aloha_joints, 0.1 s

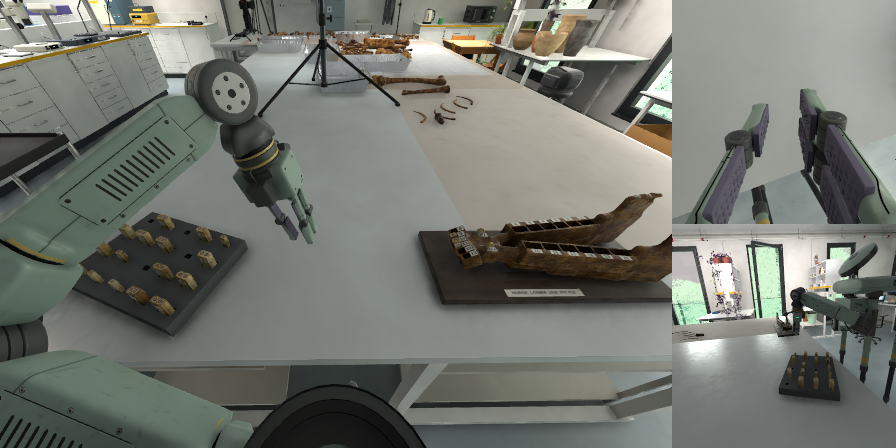R joints -81 100 59 117 53 99 -38, 571 63 127, 0 -30 -95, -18 -94 29, 26. Torso joints 617. Base. Head -1 43. Camera 239 -1 451, 73 -1 -68, -1 -100 0
[-1.407, 1.737, 1.026, 2.049, 0.928, 1.736, -0.655, 0.22, 0.617, 0.000, 0.000, 0.000, -0.009, 0.751]

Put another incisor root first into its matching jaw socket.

[-1.514, 1.794, 1.080, 1.984, 0.940, 1.760, -0.440, 0.22, 0.617, 0.000, 0.000, 0.000, -0.009, 0.750]
